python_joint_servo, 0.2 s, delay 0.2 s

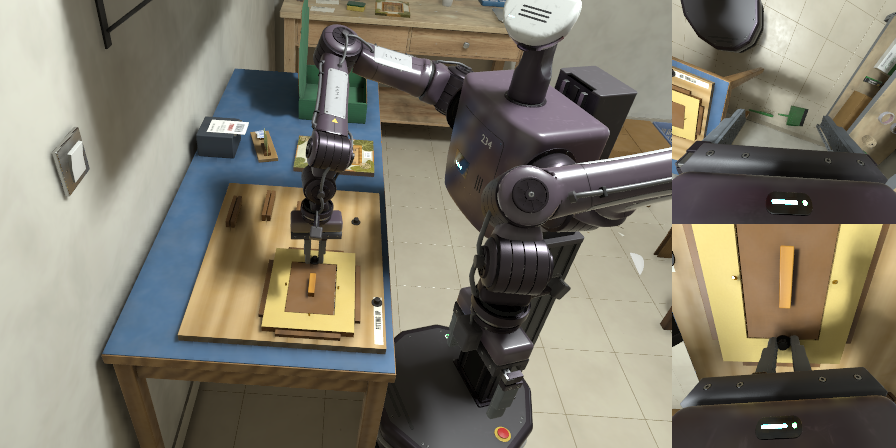R joints 109 17 -115 100 -68 14 -88, 458 -47 47, 1 -1 -100, 98 -19 1, 19. L joints 8 137 -7 110 -74 44 110, 363 454 259, 0 0 -100, 0 100 0, 110. Torso joints 665. Base. Camera 711 820 874, -25 -74 -63, -96 28 6
right.servo_j([1.895, 0.304, -2.014, 1.744, -1.185, 0.236, -1.528])
right.gripper.move(0.019)
left.servo_j([0.138, 2.390, -0.122, 1.913, -1.298, 0.776, 1.912])
left.gripper.move(0.110)
torso.move(0.665)
base.move(0.000, 0.000, 0.000)

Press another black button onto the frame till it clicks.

right.servo_j([1.946, 0.373, -1.997, 1.813, -1.216, 0.263, -1.543])
right.gripper.move(0.028)
left.servo_j([0.147, 2.390, -0.124, 1.921, -1.301, 0.776, 1.914])
